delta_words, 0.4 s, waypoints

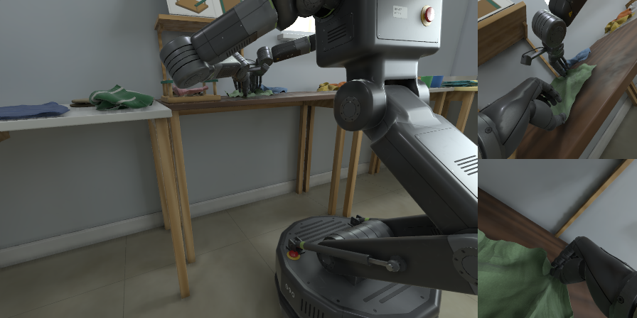R 73 40 1307, -7 95 30, -24 -31 92, 0, tips 15 36 125, 19 50 126, 4 49 125, -13 47 122, -28 49 109. L 31 43 1074, 6 84 54, -8 55 -83, 24, tips 15 -28 124, 21 -67 125, 4 -67 125, -13 -67 122, -28 -69 109. Base. Camera 848, -1 32 95, 100 3 0

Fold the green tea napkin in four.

R away 1 tipaway 0 open 10t501493499i502515501m500516501r499516501l499520501 L down 2 tipaway 0 open 8t499508501i500500500r500500500l500500500 B500500500
